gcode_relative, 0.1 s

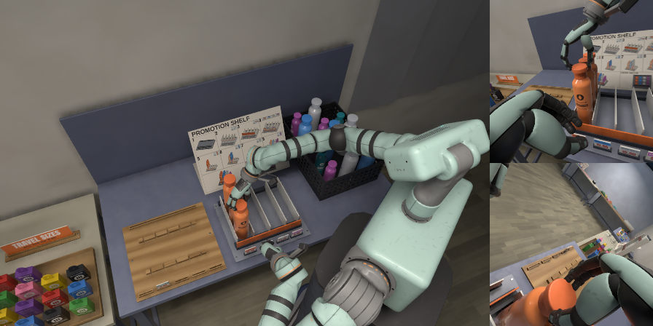R 481 51 240, 0 0 -100, 28 96 0, 38, tips 13 13 105, 20 64 105, 5 62 105. L 291 108 225, 8 -57 -82, -99 -16 1, 13, tips 13 -27 104, 20 -52 106, 6 -52 105. Base. Camera 48 576 1348, 38 -49 -79, -80 -60 -1

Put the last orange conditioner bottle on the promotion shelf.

T1 G91 G1 X-0.1 Y0.3 Z-2.4 A0.0 B0.0 C-0.2 S23.2
T2 G91 G1 X0.0 Y0.0 Z0.0 A0.0 B0.0 C0.0 S12.4
